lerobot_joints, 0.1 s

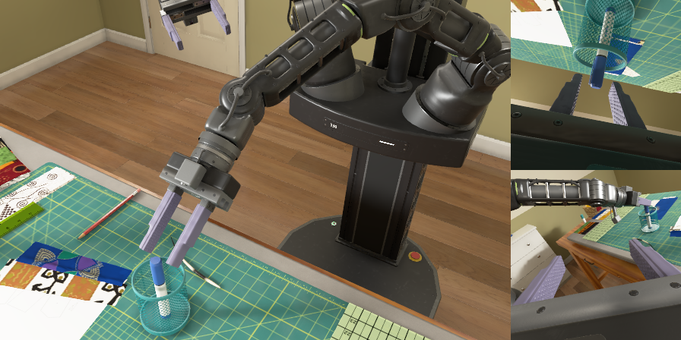R joints -32 -45 -68 121 20 70 90, 353 -329 280, 56 79 -24, 78 -60 -18, 96. L joints -42 64 -24 64 -59 24 77, 783 -95 146, 83 -2 -56, 2 100 0, 42. Torso joints 595. Camera 1122 275 683, -67 -41 -62, -53 85 0
{"right_j1.pos": -31.8, "right_j2.pos": -44.8, "right_j3.pos": -67.8, "right_j4.pos": 121.2, "right_j5.pos": 20.2, "right_j6.pos": 69.7, "right_j7.pos": 89.8, "right_grip.pos": 87, "left_j1.pos": -42.4, "left_j2.pos": 64.1, "left_j3.pos": -23.8, "left_j4.pos": 64.1, "left_j5.pos": -59.1, "left_j6.pos": 23.8, "left_j7.pos": 76.8, "left_grip.pos": 38, "t1.pos": 594.8}

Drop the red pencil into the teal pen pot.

{"right_j1.pos": -34.9, "right_j2.pos": -36.9, "right_j3.pos": -68.6, "right_j4.pos": 119.9, "right_j5.pos": 21.5, "right_j6.pos": 62.1, "right_j7.pos": 92.5, "right_grip.pos": 51, "left_j1.pos": -46.0, "left_j2.pos": 56.4, "left_j3.pos": -24.7, "left_j4.pos": 72.5, "left_j5.pos": -59.4, "left_j6.pos": 24.3, "left_j7.pos": 76.9, "left_grip.pos": 38, "t1.pos": 595.0}
